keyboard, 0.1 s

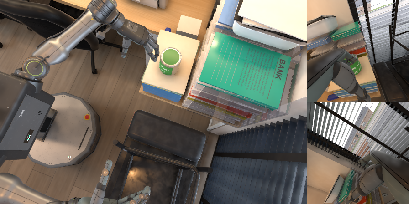R -71 652 -77, 58 -9 81, 82 8 -57, 114, tips 18 -13 147, 25 124 148, 5 125 149, -15 125 145, -33 123 122. L -54 838 396, 6 95 -29, -98 10 15, 114, tips 18 13 147, 25 -124 148, 5 -125 149, -15 -125 145, -33 -123 122. Camera 1163, 1 97 23, 100 -1 0

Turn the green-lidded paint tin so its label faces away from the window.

L> d23 w3 k1 q2 j1
